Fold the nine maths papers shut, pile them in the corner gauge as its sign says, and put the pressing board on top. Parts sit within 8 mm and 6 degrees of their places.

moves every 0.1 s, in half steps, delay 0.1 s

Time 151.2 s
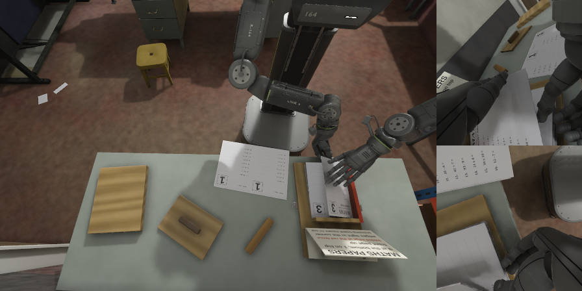C566 R589678318538541417483591537016t512525605i518553606m503553606r490554602l477554592e512634378 L595673305490599493580512559026t547413563i522379581m503370585r485378582l467397571e662576338

R477490533489500495500 L501584494508500488500
R471490524491500496500 L507564495
R465492516491500496500e464496527 L512542495504500493500
R461492512 L513520491
R456492508495500497500 L511508483
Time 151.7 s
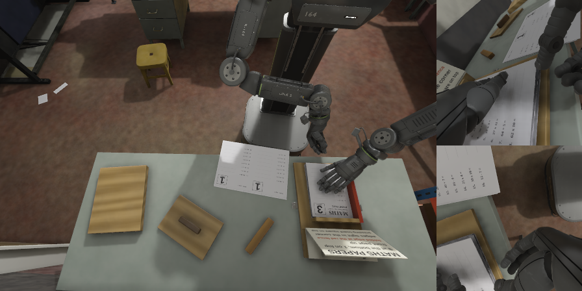C566 R583676324539533414486594530015t513526605i518553606m504553605r490554602l477555592e504634384 L597688304496600498581505559026t547413563i522379581m503370585r485378582l467397571e657585337

R450492502 L505502476e494508499
R448494497496500500500 L504498469m500501501e490506497
R462494495 L501498476e490504497
Le494500499
R495498502500500500500 Lm498500500
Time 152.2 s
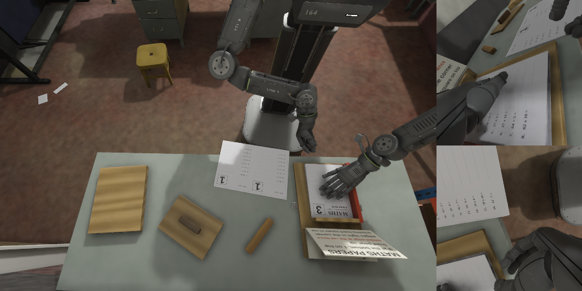C566 R574675324540531414487595528015t513526605i518553606m504553605r490554602l477555592e496632387 L598688298496600497581505559026t547413563i522379581m505371586r485378582l467397571e657586337

Lm497501501
R499500502 Lm497500499
R494500504 L499500502499498502500m497501500
R473500518495504497500 L498492504495496506500m497500499
R445502535487510494500 L496480505489494514500m496500498
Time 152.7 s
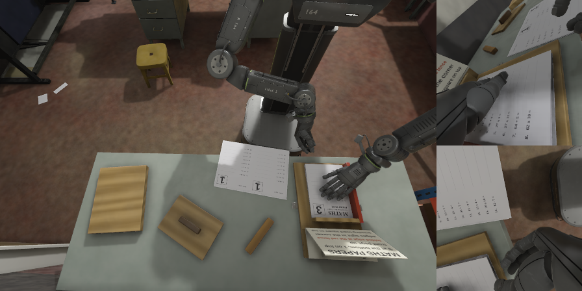C566 R573675324540531414487595528015t513526605i518553606m504553605r490554602l477555592e495632388 L597688298495600496581506559025t547413563i522379581m505372587r485378582l467397571e658587337

R417504551483516489500 L482456514484488519500m497499497
R398506559481518489500 L470440525483484521500m500497496
R388506561480516490500 L451450550485486517500m502497496
R381508558480514490500 L441476576489494514500
R380510550484512492500 L433496592489498513500e489530499
